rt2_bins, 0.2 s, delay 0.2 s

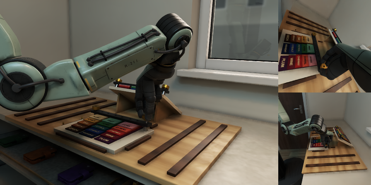R 467 -348 82, 0 0 -100, 83 55 0, 17, tips 19 38 148, 31 74 149, 8 75 149, -13 51 68. Camera -167 -533 277, 93 31 -20, 32 -95 3

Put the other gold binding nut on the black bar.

0 128 128 127 128 128 128 251 128 128 128 128 128 128 128 128 128 128 128 128
